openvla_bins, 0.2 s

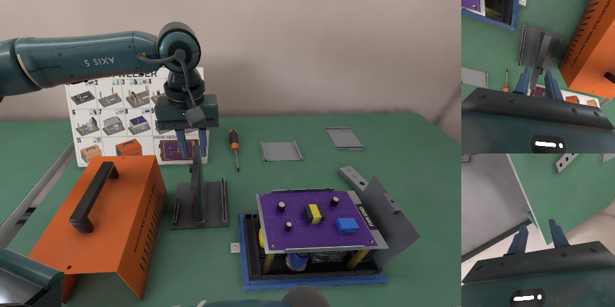R 476 135 191, 13 43 89, 6 -90 42, 43. L -79 -6 467, 0 75 66, -99 7 -8, 28. Base. Head 17 41. Camera 1297, 0 -75 -66

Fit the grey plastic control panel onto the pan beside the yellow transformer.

128 128 128 128 128 128 101 126 130 133 127 131 133 66 128 128 128 128 128
